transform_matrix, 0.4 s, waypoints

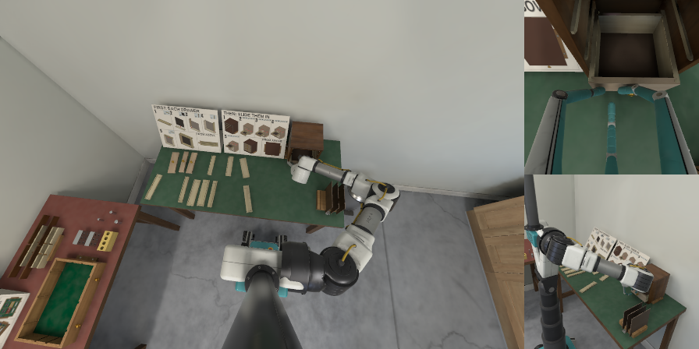R 603 -150 52, 57 0 -82, -41 -87 -28, 28, tips 0 -21 199, 18 10 199, -18 10 199. Base. Camera 36 -2 1181, 40 5 -92, 12 -99 0
matrix: 0.712 -0.411 0.569 0.603 -0.498 -0.867 -0.004 -0.150 0.495 -0.281 -0.822 0.052; gripper: 0.028; thumb: 0.000 -0.021 0.199; index: 0.018 0.010 0.199; middle: -0.018 0.010 0.199
base: 0.000 0.000 0.000

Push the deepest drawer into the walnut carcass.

matrix: 0.711 -0.411 0.571 0.630 -0.500 -0.866 -0.002 -0.149 0.495 -0.284 -0.821 0.052; gripper: 0.029; thumb: 0.000 -0.022 0.200
